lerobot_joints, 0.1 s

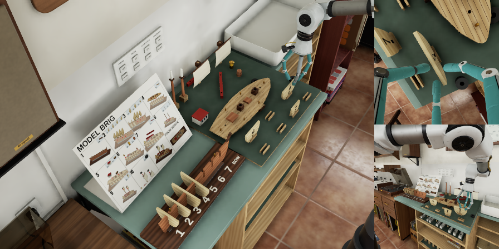R joints 72 95 -96 79 -76 67 -122, 362 -624 902, 4 12 -99, 21 -97 -11, 28, tips 0 -21 200, 18 11 199, -18 10 200. Torso joints 439. Base. Camera 291 669 2112, 26 -59 -76, -94 -34 -6
{"j1.pos": 72.0, "j2.pos": 94.6, "j3.pos": -95.6, "j4.pos": 79.2, "j5.pos": -76.4, "j6.pos": 66.6, "j7.pos": -121.8, "grip.pos": 16, "thumb_x.pos": 0.0, "thumb_y.pos": -20.5, "thumb_z.pos": 199.8, "index_x.pos": 17.9, "index_y.pos": 10.6, "index_z.pos": 199.4, "middle_x.pos": -17.9, "middle_y.pos": 10.2, "middle_z.pos": 199.7, "t1.pos": 438.6, "forward.pos": 0.0, "left.pos": 0.0, "turn_left.pos": 0.0}

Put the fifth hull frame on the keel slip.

{"j1.pos": 71.1, "j2.pos": 94.1, "j3.pos": -96.4, "j4.pos": 78.8, "j5.pos": -75.8, "j6.pos": 64.9, "j7.pos": -122.2, "grip.pos": 16, "thumb_x.pos": 0.0, "thumb_y.pos": -20.6, "thumb_z.pos": 199.7, "index_x.pos": 18.1, "index_y.pos": 10.6, "index_z.pos": 199.3, "middle_x.pos": -18.2, "middle_y.pos": 10.2, "middle_z.pos": 199.6, "t1.pos": 438.6, "forward.pos": 0.0, "left.pos": -0.1, "turn_left.pos": 0.0}
